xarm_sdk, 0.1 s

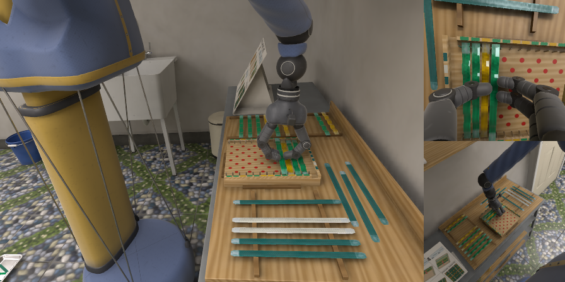R 704 -52 49, -5 -13 -99, -97 -23 8, 7, tips 0 -16 159, 15 14 160, -15 14 160. Base. Camera 797 -789 499, -34 82 -46, 94 34 -9
arm.set_servo_cartesian([704.2, -51.7, 48.5, 175.2, -6.3, -76.2])
arm.set_gripper_position(41)
arm.move_thumb(0.0, -15.6, 158.6)
arm.move_index(15.2, 13.9, 160.1)
arm.move_middle(-15.2, 14.4, 160.1)
base.move(0.0, 0.0, 0.0)

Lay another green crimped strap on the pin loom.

arm.set_servo_cartesian([704.2, -51.8, 48.7, 175.2, -6.3, -76.3])
arm.move_thumb(0.0, -16.6, 158.6)
arm.move_index(15.2, 14.9, 160.1)
arm.move_middle(-15.2, 15.4, 160.2)
